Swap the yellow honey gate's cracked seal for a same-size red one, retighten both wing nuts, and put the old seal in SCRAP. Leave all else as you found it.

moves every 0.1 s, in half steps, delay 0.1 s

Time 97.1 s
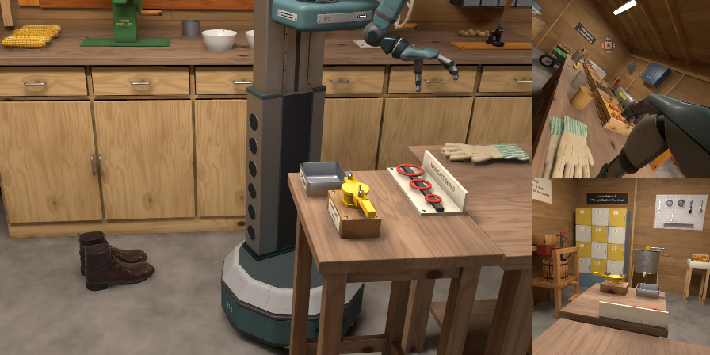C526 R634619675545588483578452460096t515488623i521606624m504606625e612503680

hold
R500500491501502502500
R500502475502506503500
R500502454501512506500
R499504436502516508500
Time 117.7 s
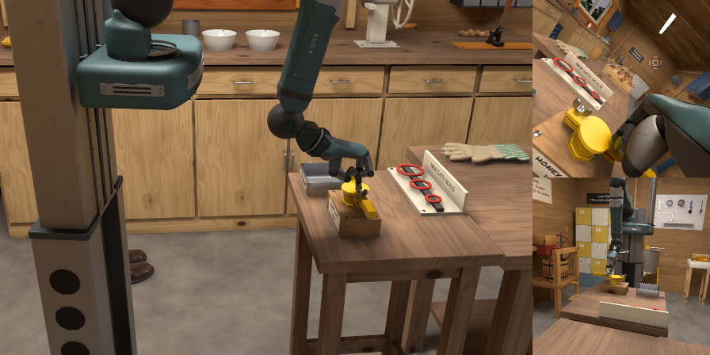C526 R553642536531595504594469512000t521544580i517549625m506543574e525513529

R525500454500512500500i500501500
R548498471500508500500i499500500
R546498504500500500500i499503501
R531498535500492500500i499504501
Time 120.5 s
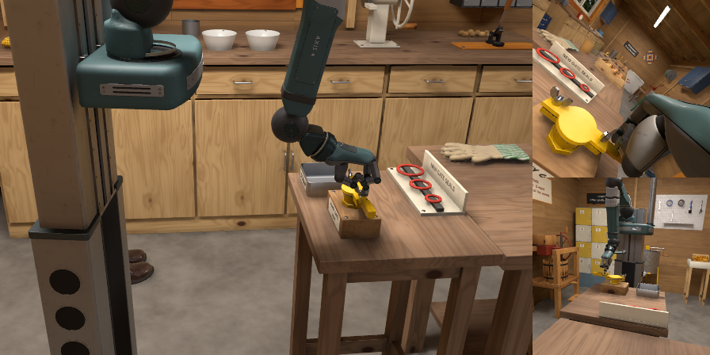C526 R557642529531595502595469506000t521544580i517548625m506543574e525513523

R511500512500498500500
R509500516500496500500
R503500517500496500500
R499500514500496500500
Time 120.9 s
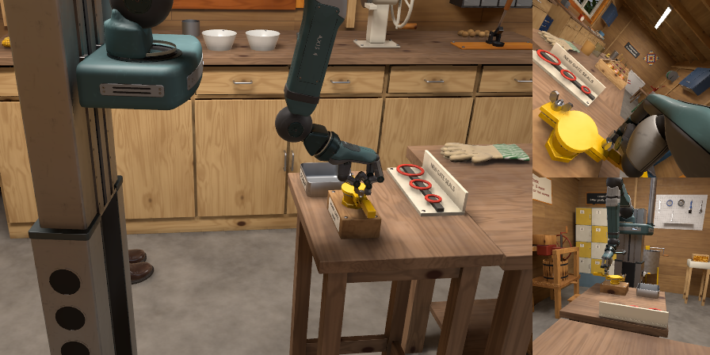C526 R560642531531595502595469507000t521544580i517548625m506543574e525513525

R497500511
R498500508500498500500
R497494504
R498488501
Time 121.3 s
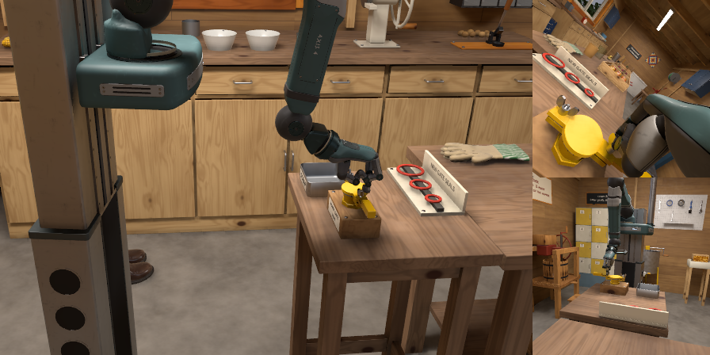C526 R559642533531595503595469509000t521544580i517548625m506543574e525513526

R498478501
R500472500
R500468500
R499472503
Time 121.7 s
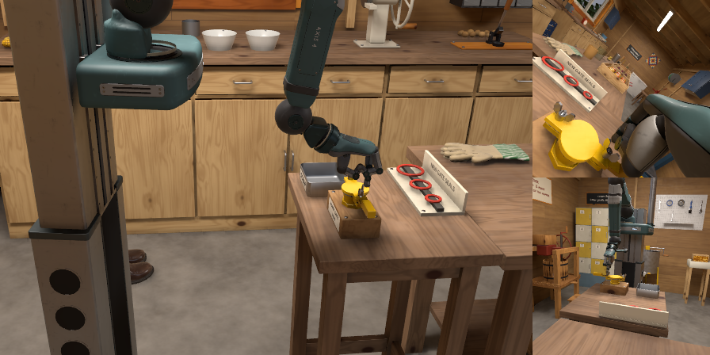C526 R559638534531595503595469509000t521544580i517548625m506543574e524508526

R499484519500496500500
R496496539500490500500
R496502558500486500500
R494504572500482500500
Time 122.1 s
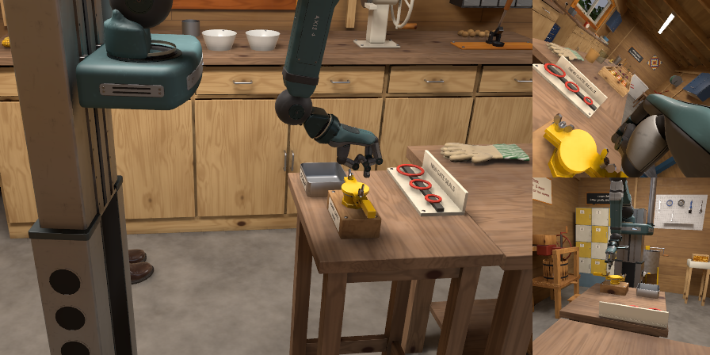C526 R559634538531595504594469513000t521544580i517548625m506543574e522505529

R493506577500480500500
R494512575500482500500
R496524550500488500500
R497536527
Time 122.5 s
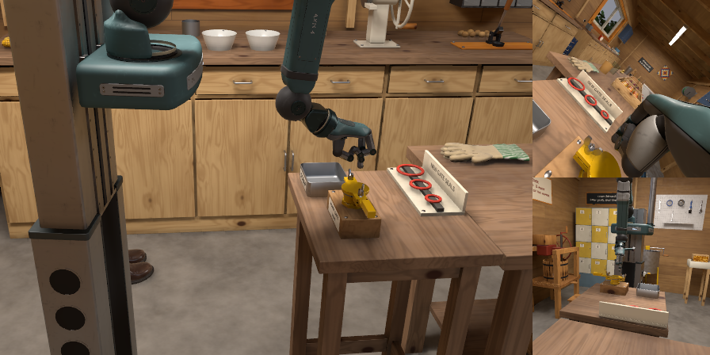C526 R558636553530595508592469525000t521544580i517548625m506543574e520506539

R499532510
R497522504500500500500
R498510501500500500500
hold
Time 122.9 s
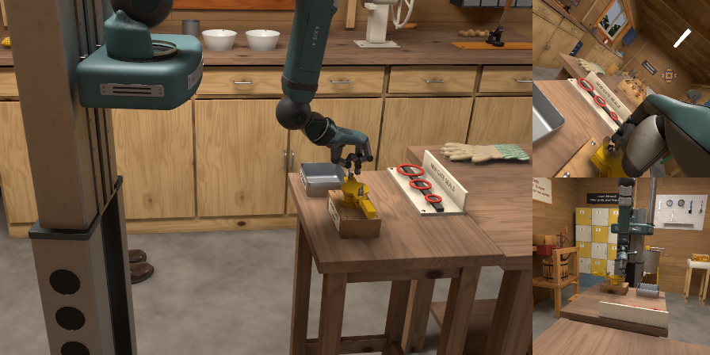C526 R557642556529595509591469527000t521544580i517548625m506543574e522512542

hold
R494500506500498500500
R487500514500496500500
R479500516500494500500
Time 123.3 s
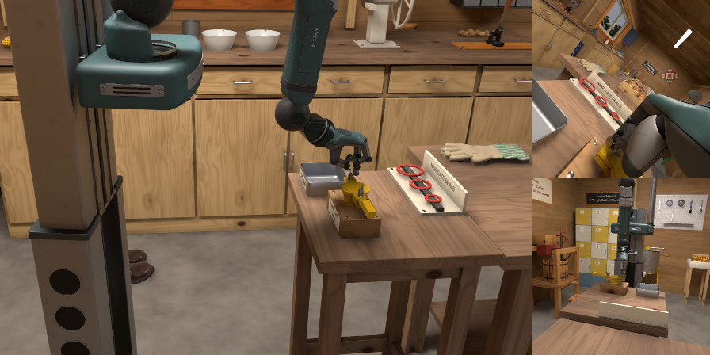C526 R556642557529595509591469528000t521544580i517548625m506543574e522513542

R470500512
R465500499
R464500481500502500500i500498499
R486500462500508500500
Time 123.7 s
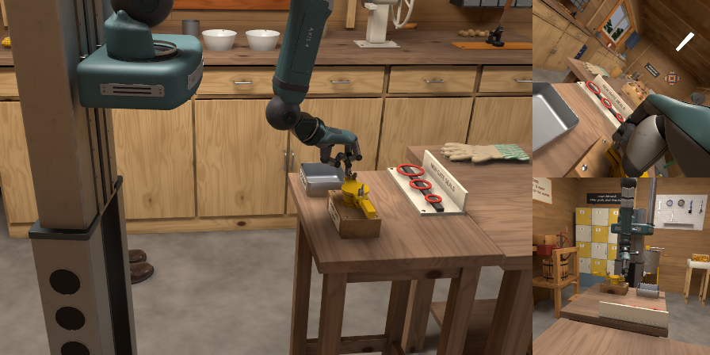C526 R550642558529595510590469530000t521544580i516552626m506543574e521513545

R515500453500512500500i501494498
R543498467500510500500
R555498492i500501501
R537500525500496500500i500502501
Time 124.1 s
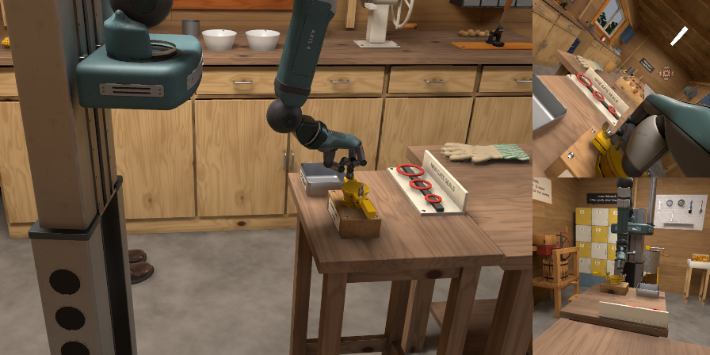C526 R554642551530595508592469524000t521544580i518543622m506543574e523513540

R510498547500490500500i499504502
R474498544500488500500i499504501
R450500526500490500500
R452500492500498500500
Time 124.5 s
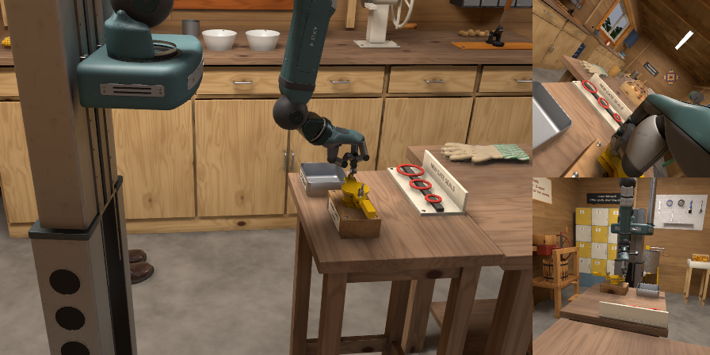C526 R554642559529595509590469530000t521544580i517548625m506543574e522513543

R471500464500506500500i500501500
R508500452500512500500
R539500460500512500500i500502501
R551498490
